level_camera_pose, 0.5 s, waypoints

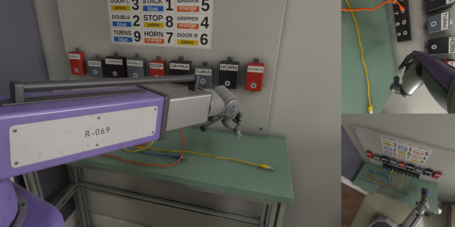R 221 463 833, 57 82 10, -16 -2 99, 6, tips 18 30 104, 18 66 105, 6 36 87, -8 31 78, -18 32 70. Base. Camera 1367, 0 42 91, 100 1 0
R555616458557582510484498599006t500500500i500500500m500500500r500500500l500500500 B500500500

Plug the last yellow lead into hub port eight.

R574621445558580487523499597006l500500501
